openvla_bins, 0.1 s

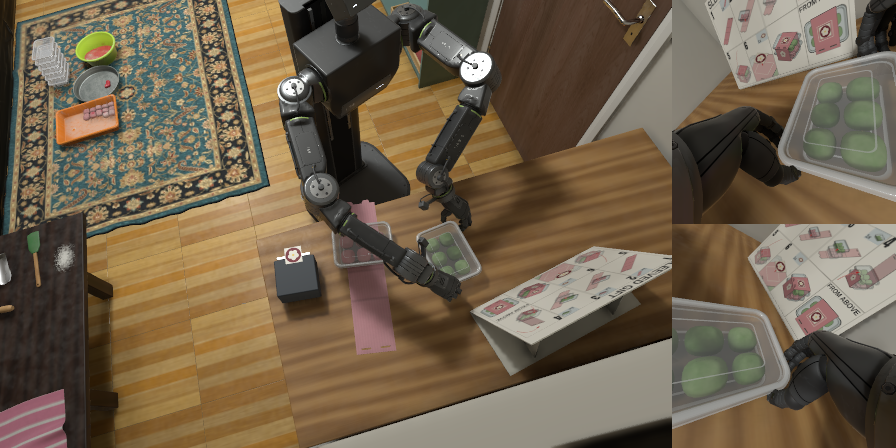R 308 170 1233, 17 26 95, 91 33 -25, 35, tips 11 16 104, 17 65 106, 4 61 105, -10 58 102, -23 60 92. L 350 4 1305, 2 56 83, -91 -33 25, 34, tips 11 -16 104, 17 -64 105, 4 -61 105, -11 -58 102, -23 -60 92. Base. Camera 2049, -9 -42 -90

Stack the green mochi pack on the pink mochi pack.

129 122 124 128 129 132 102 128 128 128 128 128 128 128 128 128 128 128 128 128 128 128 132 122 124 127 129 131 102 128 128 128 128 128 128 128 128 128 128 128 128 128 128 128 128 128 128
